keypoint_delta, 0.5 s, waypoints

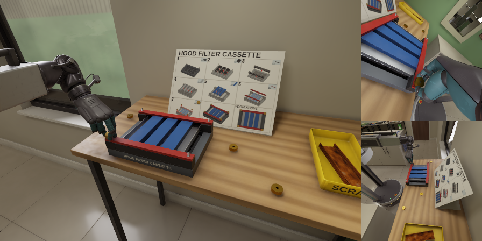R -255 342 527, 1 100 0, 82 0 -57, 18, tips 13 30 122, 24 64 123, 6 63 123, -8 29 64, -17 31 56. Base. Camera 425, -3 50 86, 100 6 0

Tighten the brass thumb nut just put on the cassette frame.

R500497500491501506507501495t500493500i500507500m500506500r500500502l501500501 B500500500
